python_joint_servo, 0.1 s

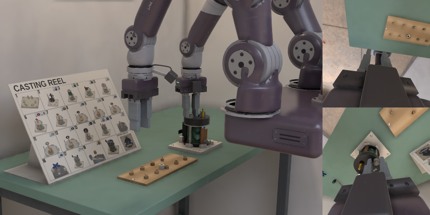R joints 3 28 31 88 0 33 -151, 466 -212 979, -1 0 -100, 52 85 -1, 23. L joints 0 7 33 111 0 29 0, 369 190 1033, 0 0 -100, -1 -100 0, 32. Torso joints 797. Base. Camera -401 1183 1348, 57 -80 -21, -81 -58 1
right.servo_j([0.055, 0.497, 0.540, 1.529, -0.004, 0.585, -2.641])
right.gripper.move(0.023)
left.servo_j([0.001, 0.114, 0.585, 1.937, -0.006, 0.508, -0.002])
left.gripper.move(0.032)
torso.move(0.797)
base.move(0.000, 0.000, 0.000)

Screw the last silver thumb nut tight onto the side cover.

right.servo_j([0.055, 0.497, 0.540, 1.529, -0.004, 0.586, -2.635])
right.gripper.move(0.012)
